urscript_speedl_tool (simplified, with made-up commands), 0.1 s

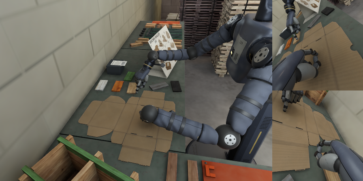R 13 681 992, -7 99 -7, -71 -10 -70, 0, tips 33 78 95, 29 109 121, 6 40 64, -10 38 59, -22 37 55. L 50 703 677, 0 100 6, 1 6 -100, 0, tips 32 -78 94, 30 -113 120, 5 -40 64, -10 -38 59, -22 -38 54. Base. Camera 1528, -2 58 82, 100 4 0

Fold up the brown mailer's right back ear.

right: speedl(in_tool([0.000, 0.000, 0.000, 0.00, 0.00, 0.00]), a=5)
right: rq_move(255)
right: set_thumb([0.000, 0.000, 0.000])
right: set_index([0.000, 0.000, 0.000])
right: set_middle([0.000, 0.000, 0.000])
right: set_ring([0.000, 0.000, 0.000])
right: set_little([0.000, 0.000, 0.000])
left: speedl(in_tool([0.000, 0.000, 0.000, 0.00, 0.00, 0.00]), a=5)
left: rq_move(255)
left: set_thumb([0.000, 0.000, 0.000])
left: set_index([-0.013, 0.014, 0.004])
left: set_middle([0.000, 0.000, 0.000])
left: set_ring([0.000, 0.000, 0.000])
left: set_little([0.000, 0.000, 0.000])
set_base([0.000, 0.000, 0.00])
